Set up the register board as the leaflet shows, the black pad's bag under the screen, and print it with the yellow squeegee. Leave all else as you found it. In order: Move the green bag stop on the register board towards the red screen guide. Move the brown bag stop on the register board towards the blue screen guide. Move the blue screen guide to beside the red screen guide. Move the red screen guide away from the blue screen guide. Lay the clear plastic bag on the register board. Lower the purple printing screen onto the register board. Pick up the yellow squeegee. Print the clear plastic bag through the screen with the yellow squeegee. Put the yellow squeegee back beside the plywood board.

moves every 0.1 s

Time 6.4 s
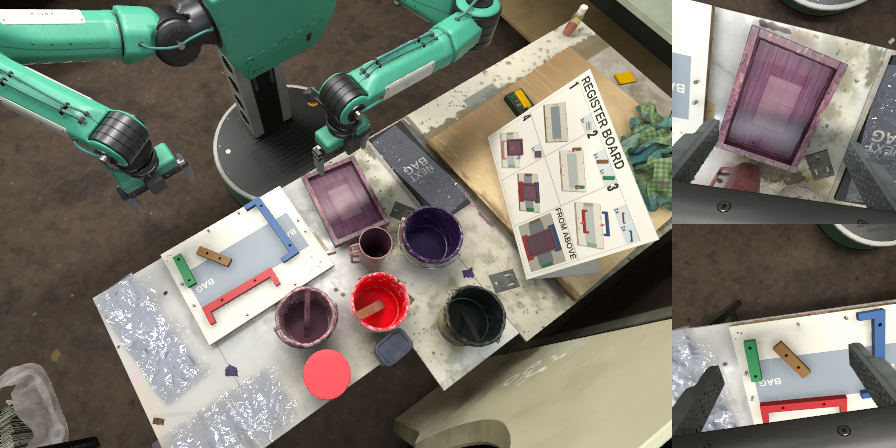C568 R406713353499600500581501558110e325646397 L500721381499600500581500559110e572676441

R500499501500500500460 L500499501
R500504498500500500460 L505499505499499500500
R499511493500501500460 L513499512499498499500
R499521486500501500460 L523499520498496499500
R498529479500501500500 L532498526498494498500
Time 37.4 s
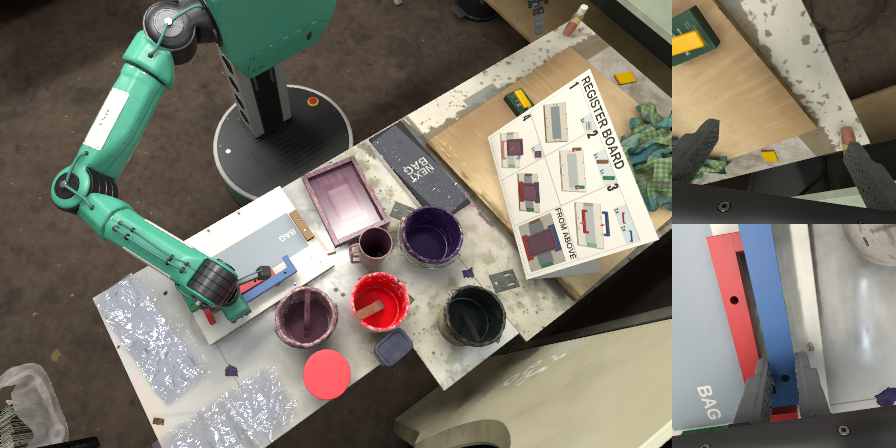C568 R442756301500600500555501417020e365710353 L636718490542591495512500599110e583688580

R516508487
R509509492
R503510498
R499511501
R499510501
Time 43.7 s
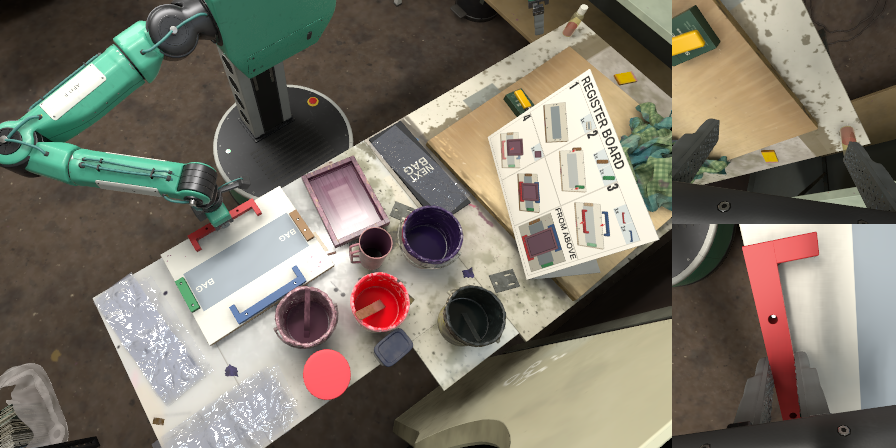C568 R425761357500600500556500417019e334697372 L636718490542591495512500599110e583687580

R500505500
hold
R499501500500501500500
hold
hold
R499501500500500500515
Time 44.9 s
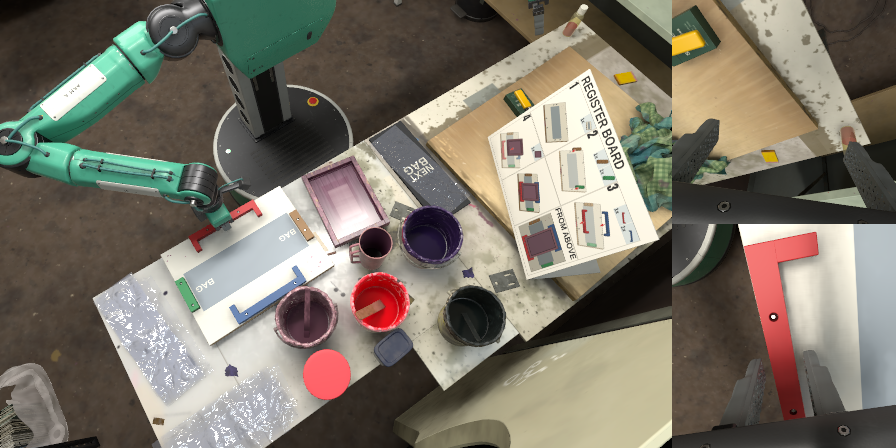C568 R425760357500600500555500417037e334697372 L636718490542591495512500599110e583687579

R510475506500492500500
R520476512500483500500e516509485
R529486517500475500500
R535496520500471500500
R538501522500469500500
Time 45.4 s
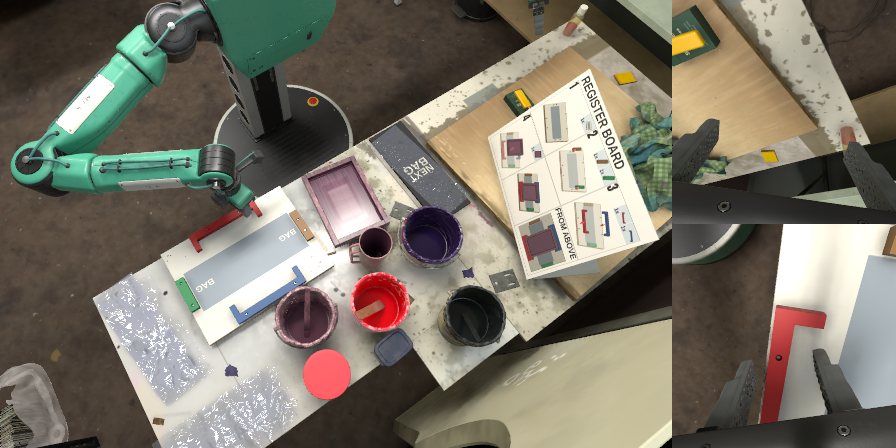C568 R439753364500600500582500443050e344704364 L636718490542591495512500599110e583688579

R538502522500468499500
R538502523500468499500
R538502522500468500500
R538501522500468500500e551517482
R538501522500468500500e551514484
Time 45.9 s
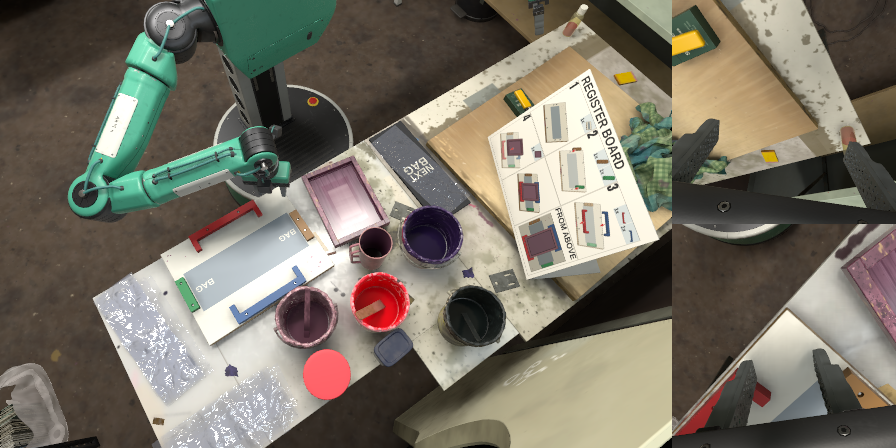C568 R459754376500600500600500499050e368716353 L636718490542591495512500599110e583688580

R538501522500469499500e551512487
R538502522501469499500e550503488
R538501522501468499500e549495488
R537501522500468499500e550497492
R537502522500469500500e549502495
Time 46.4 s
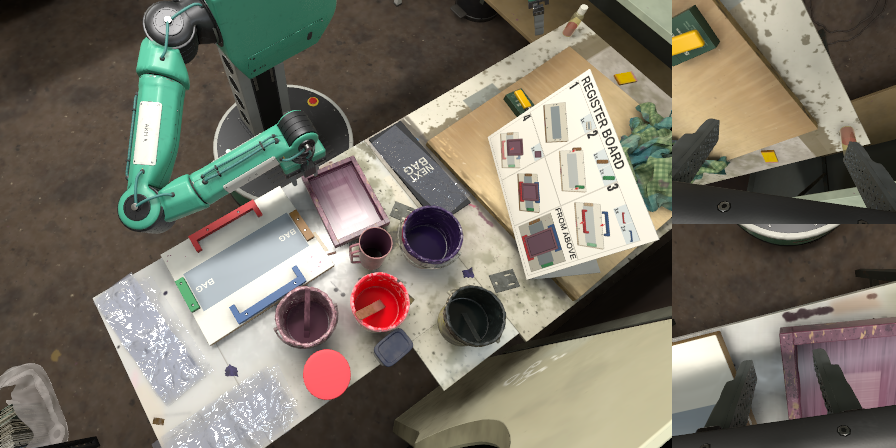C568 R480755387500600500584500554050e395717347 L636718490542591495512500599110e583688580

R538501521500469499500
R538501521500468499500e549493499
R537501522500468499500e548484499
R538501522500468499500e547487502
R537501522501469499500e546494507
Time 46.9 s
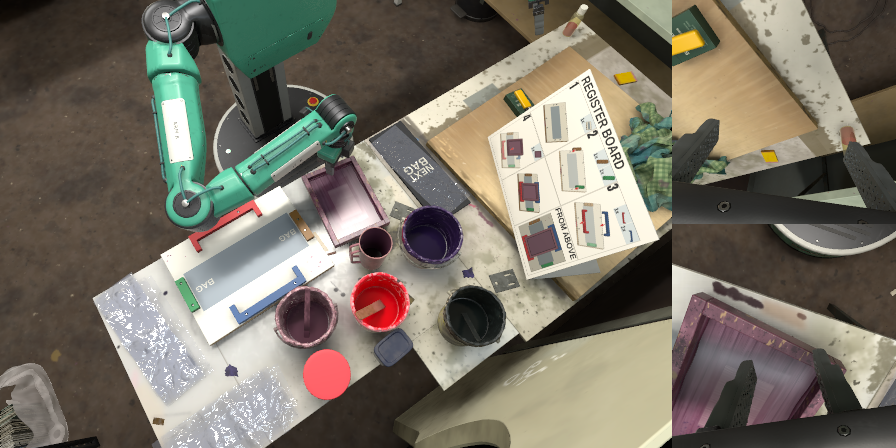C568 R500756399500600500540501591050e421713347 L636718490542591495512500599110e583688580

R537501522501469499500
R537501521500468499500
R538501521500468499500
R538501522500468499500
R538501522500469499500
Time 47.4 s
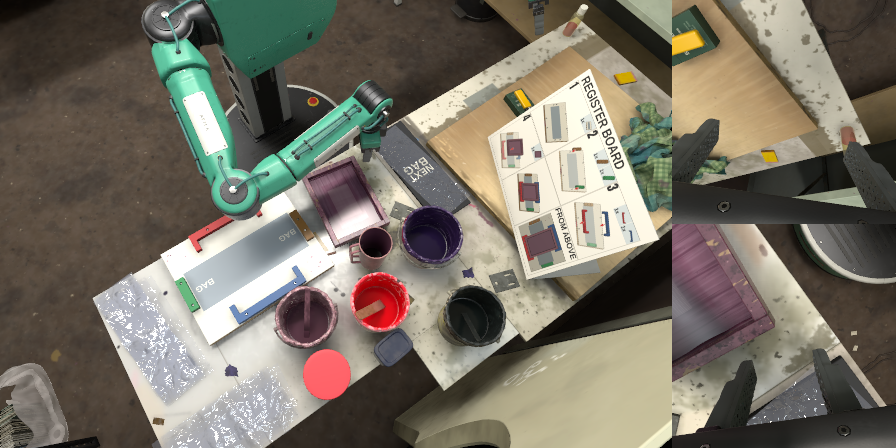C568 R521757410499600500483500599050e444712353 L636718490542591495512500599110e583688580

R537500521500469499500
R536500521500469499500
R533501519500471499500
R527501516501477499500
R519500511501484499500e517495511
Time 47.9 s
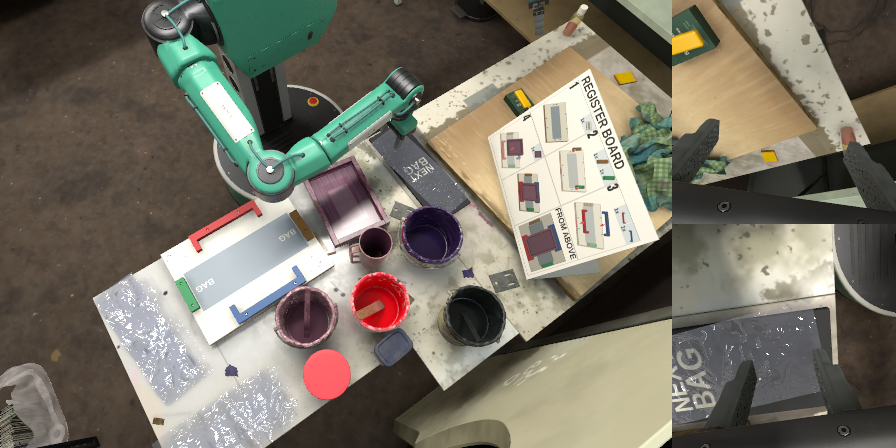C568 R538758420499600500439499579050e462709363 L636718490542591495512500599110e583688580

R509499505500492499500
hold
R498499500500500499500
hold
R499500501
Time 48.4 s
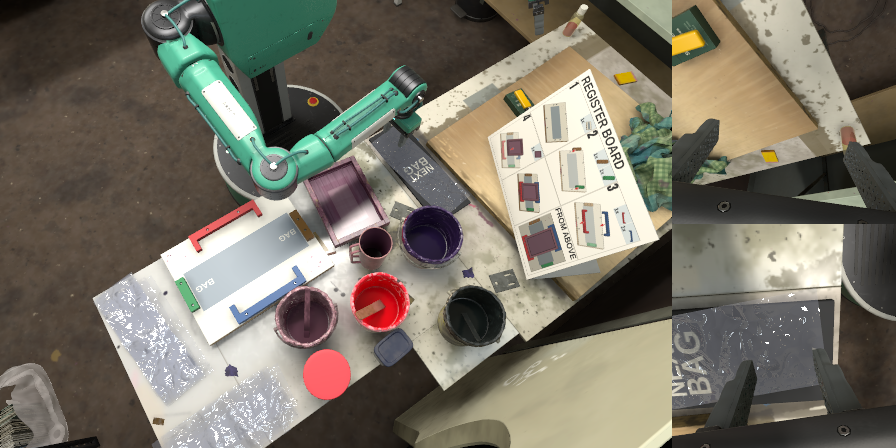C568 R540758420500600500435500576050e464708364 L636718490542591495512500599110e583688580

R498506501
R496512500
R495516499
R497515499500499500500
R498513500
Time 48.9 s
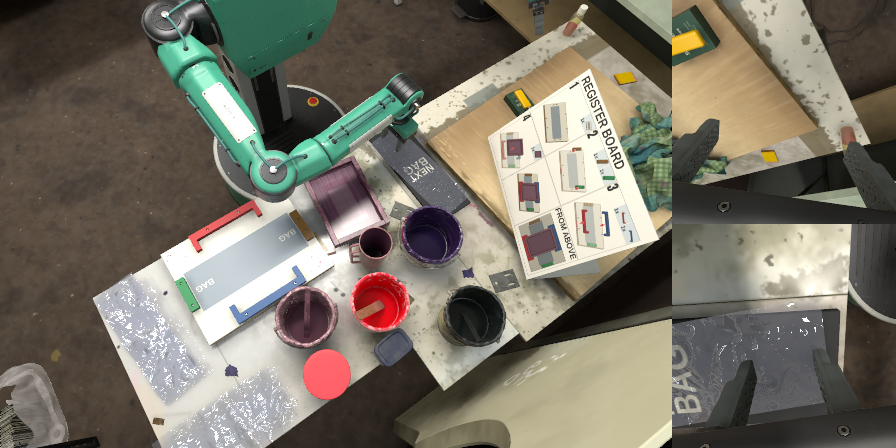C568 R539765420500600500435500576050e463711364 L636718490542591495512500599110e583688580

R499509500500500499497
R499505500
R499504500501500501496
R499504499
R499504499501500501495
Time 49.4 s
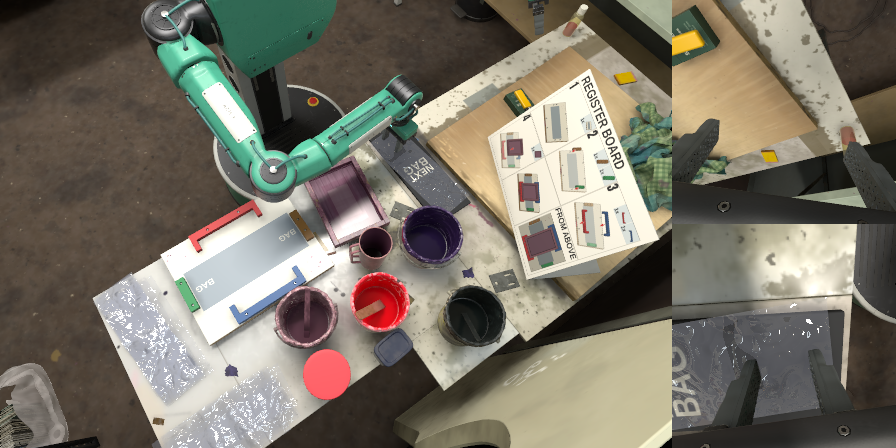C568 R539766420501600499435501576039e463712365 L636718490542591495512500599110e583688580

R499504499501500500496
R499504499501500500495
hold
R500504499501500501490
R500504498501500501490
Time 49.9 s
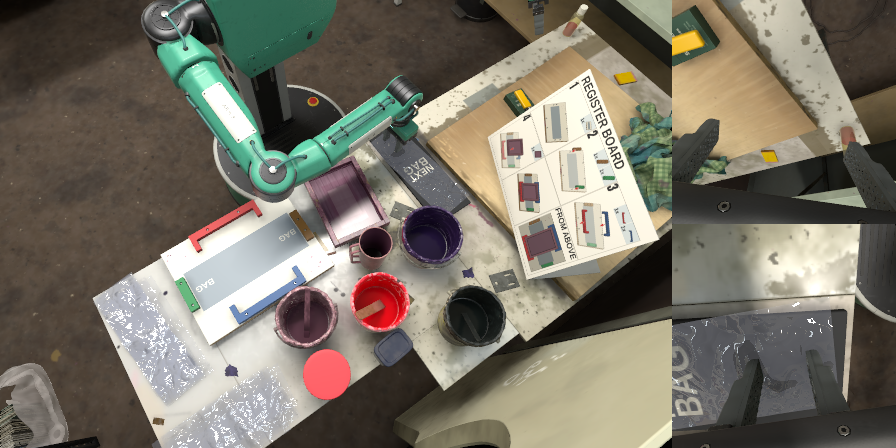C568 R539766419501600500435501576039e463712365 L636718490542591495512500599110e583688579

R500504498500500501490
hold
R499504500501500501490
R499504500501500500490
R498504500501500500491
